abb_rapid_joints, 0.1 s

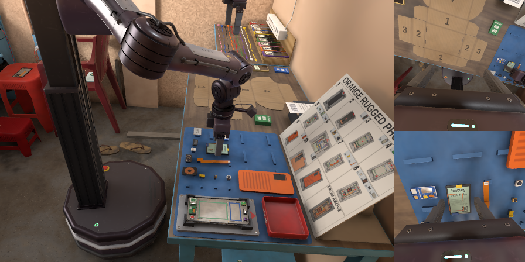R joints 57 64 -84 99 -68 -17 131, 413 -325 28, 0 0 -100, -19 -98 0, 65. L joints 118 9 -111 82 -78 30 161, 512 17 314, 0 0 -100, 0 -100 0, 110. Torso joints 797. Base. Camera 199 -1003 607, 16 78 -60, 99 -16 6
T_ROB_R: MoveAbsJ [57.3,64.3,-83.6,98.6,-68.2,-16.8,131.0], vmax, fine, tool0;
T_ROB_R: g_MoveTo 64.8;
T_ROB_L: MoveAbsJ [118.3,9.3,-110.7,82.2,-78.4,29.6,160.8], vmax, fine, tool0;
T_ROB_L: g_MoveTo 110.0;
Set_torso [796.6];
Set_base [0.0,0.0,0.0];

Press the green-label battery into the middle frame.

T_ROB_R: MoveAbsJ [56.8,63.9,-83.8,97.9,-67.3,-17.1,130.5], vmax, fine, tool0;
